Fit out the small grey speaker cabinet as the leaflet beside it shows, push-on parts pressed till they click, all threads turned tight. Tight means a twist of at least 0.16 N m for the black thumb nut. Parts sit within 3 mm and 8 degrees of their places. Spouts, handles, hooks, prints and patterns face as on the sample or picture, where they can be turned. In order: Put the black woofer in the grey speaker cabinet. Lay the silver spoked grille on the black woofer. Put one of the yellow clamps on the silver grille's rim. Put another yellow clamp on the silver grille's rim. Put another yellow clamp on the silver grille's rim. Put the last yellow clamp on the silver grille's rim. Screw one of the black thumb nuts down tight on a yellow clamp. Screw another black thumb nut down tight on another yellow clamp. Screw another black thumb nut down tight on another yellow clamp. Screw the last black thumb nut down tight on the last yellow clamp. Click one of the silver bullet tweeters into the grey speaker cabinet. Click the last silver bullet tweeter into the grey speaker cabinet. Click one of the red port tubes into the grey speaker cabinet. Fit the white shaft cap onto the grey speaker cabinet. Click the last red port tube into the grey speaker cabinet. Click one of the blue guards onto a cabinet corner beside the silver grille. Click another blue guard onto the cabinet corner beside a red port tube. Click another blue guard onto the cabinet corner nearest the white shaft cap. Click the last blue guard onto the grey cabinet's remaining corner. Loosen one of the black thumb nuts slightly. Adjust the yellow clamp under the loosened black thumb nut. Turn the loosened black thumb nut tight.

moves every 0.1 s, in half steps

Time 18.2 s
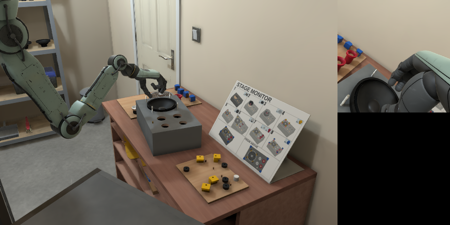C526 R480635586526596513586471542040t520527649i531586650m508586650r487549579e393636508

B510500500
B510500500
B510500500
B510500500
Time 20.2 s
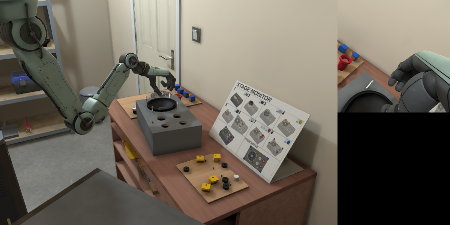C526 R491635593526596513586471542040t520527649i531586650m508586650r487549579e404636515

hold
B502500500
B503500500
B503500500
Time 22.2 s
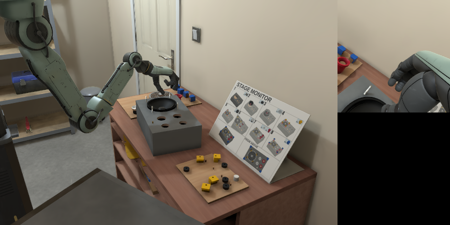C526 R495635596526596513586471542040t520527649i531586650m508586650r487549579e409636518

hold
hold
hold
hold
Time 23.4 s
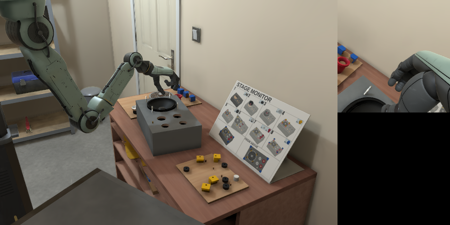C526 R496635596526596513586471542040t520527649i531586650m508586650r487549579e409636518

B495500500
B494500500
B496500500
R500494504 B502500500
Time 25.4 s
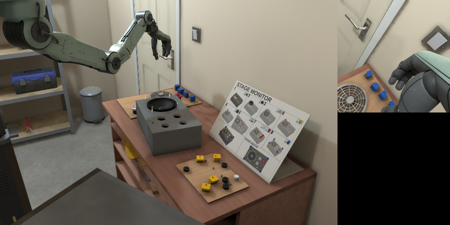C526 R486608664503600503568496574049t519522649i531590650m508590650r487549579e428590568

R493490569498490503500
R495496558499492502500
R496500552499494502500
R496502545499496502500
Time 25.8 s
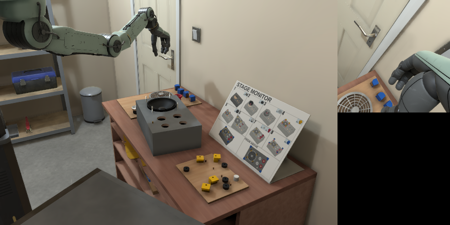C526 R484607677500600500563500578049t519522649i531590650m508590650r487549579e429573576

R497508536502496501500
R499516525502496501500
R500512512
hold
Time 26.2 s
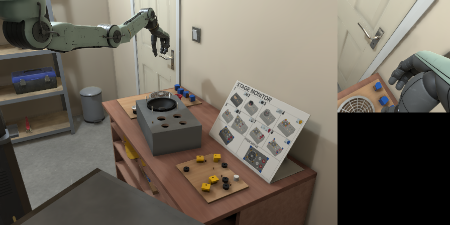C526 R483609682499600500561501579049t519522649i531590650m508590650r487549579e430563579

hold
hold
hold
R502508501e500506500
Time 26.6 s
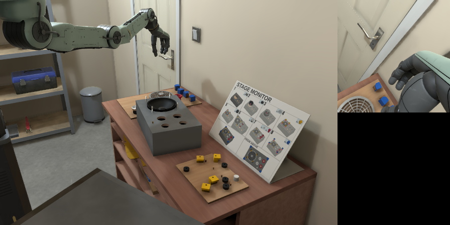C526 R484609682500600500561500579049t519522649i531590650m508590650r487549579e430564579

R502516501e500516500
R500526500e500526500
R500534500e500536500
R500544500e500544500
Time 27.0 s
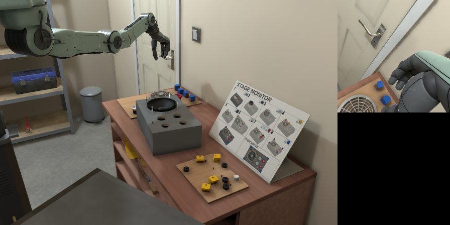C526 R484616682500600500561500579049t519522649i531590650m508590650r487549579e430569579

R500550500e498548499
R500556500e498550499
R500550500e498548499
R500546500e500546500
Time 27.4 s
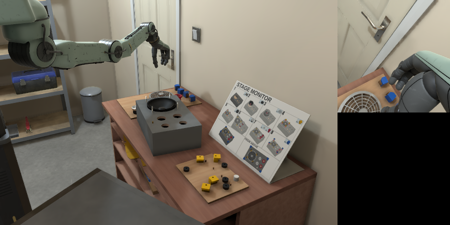C526 R484628682500600500562500579049t519522649i531590650m508590650r487549579e430580579

R500542500e500544500
R501542498e500544500
R501542498e500544500
R500542500e500542500
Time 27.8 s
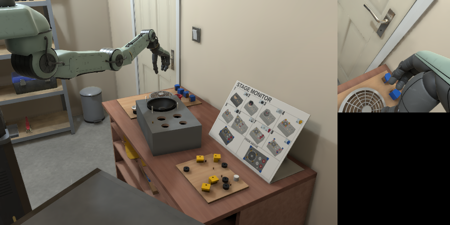C526 R484638681500600500562500579049t519522649i531590650m508590650r487549579e430590579

R500544500e499542502
R500544500e500544500
R500542500e500544500
R500540500e500544500
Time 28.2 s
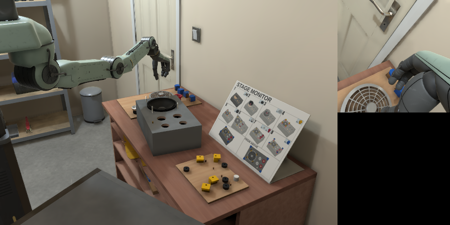C526 R484647682500600500561500579049t519522649i531590650m508590650r487549579e430599579

R500544500e500544500
R500542500e500544500
R500542500e500544500
R500542500e500544500
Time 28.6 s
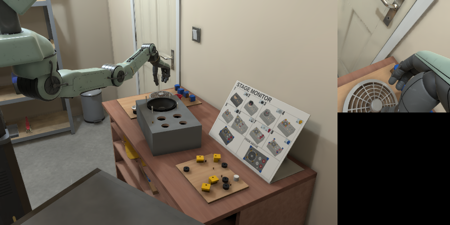C526 R484657682500600500561500579049t519522649i531590650m508590650r487549579e430609579

R500546500e498546499
R500546500e498546499
R500542500e500544500
R500532500e500542500
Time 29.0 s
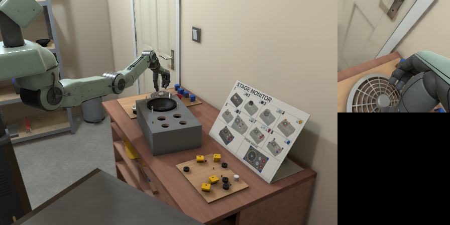C526 R484667682500600500561500579049t519522649i531590650m508590650r487549579e430619579

R500520500e500530500
R499512497
hold
hold
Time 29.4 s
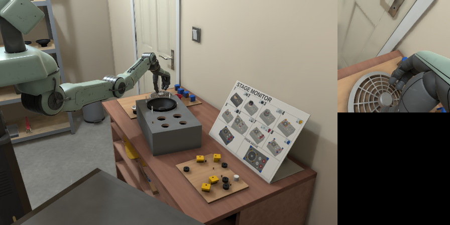C526 R484668681500600500561500579049t519522649i531590650m508590650r487549579e430624579

hold
hold
hold
R500510500
R500520500501502498500
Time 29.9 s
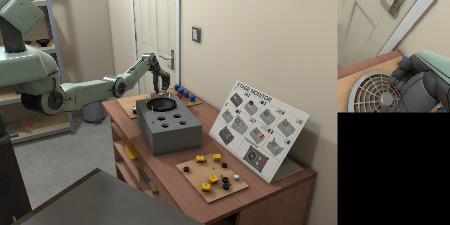C526 R484670681500600500562500579049t519522649i531590650m508590650r487549579e430624579

R501528498
R501528498t500503500i500498500m500498500
R503522499i500499500m500499500
R500516500t500508499i500497500m500497499r500500499
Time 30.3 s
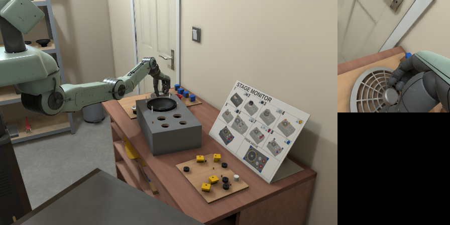C526 R484675681500600500562500578045t520525649i531589650m508589650r487549579e429627578

R500508500t500501500i500499500m500499500r500500501
Rt500502500r500500501
Rt501508499i500497500m500496500r500500499
Rt501516497i499493499m500492498r500500496
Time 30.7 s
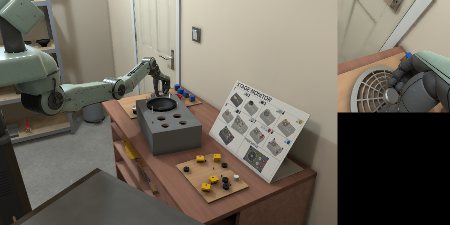C526 R484675681500600500562500578037t520529648i531586650m508585650r487549579e429626579

Rt502521495i499490498m500490497
Rt501516496i499491498m500492498r500500496
Rt501513497i500493499m500492498r500500497
Rr500500497
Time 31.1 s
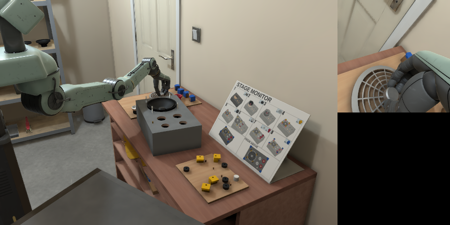C526 R484676681500600501562499578025t520537647i531581649m508581649r487549574e429627578

Rt501514497i499493499m500492498r500501497
Rt501515496i499492499m500491498r500501497
Rr500501497
hold
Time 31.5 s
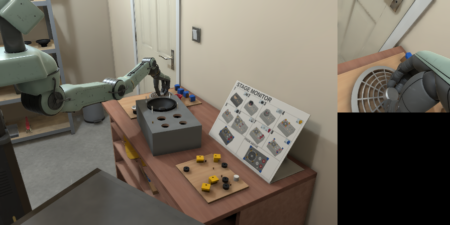C526 R484675681500600501562499578025t520537648i531580650m508580649r487550570e429627578

Ri499492498m500491497r500501497
R500500500
R500494500497500501500e499482502
R499484502e500472500
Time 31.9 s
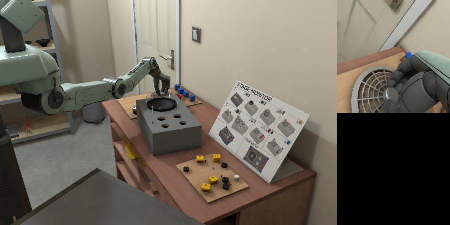C526 R484675681500600500562500578025t520537648i531580650m508580649r487551567e429625579

R497470501500500500500e500470500
R498464499e498468499
R501458498e500464500
R501456498e500462500
